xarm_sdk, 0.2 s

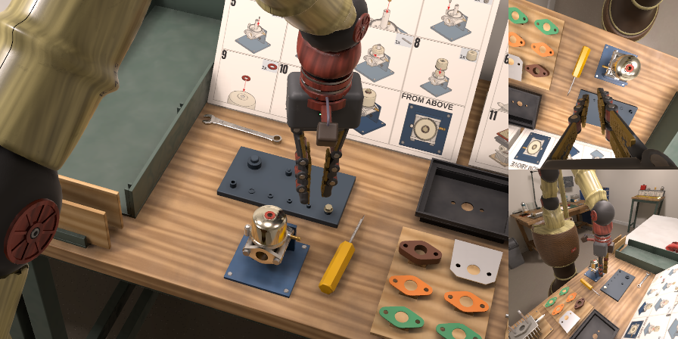R 623 -222 99, -1 0 -100, -27 96 0, 18. Base. Camera -183 -324 947, 68 16 -71, 25 -97 2
arm.set_servo_cartesian([623.1, -222.0, 98.9, -179.9, -0.3, -164.6])
arm.set_gripper_position(114)
base.move(0.0, 0.0, 0.0)

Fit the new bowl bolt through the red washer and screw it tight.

arm.set_servo_cartesian([648.3, -237.8, 67.8, -179.8, 0.3, -157.1])
base.move(-0.1, -0.1, 0.0)
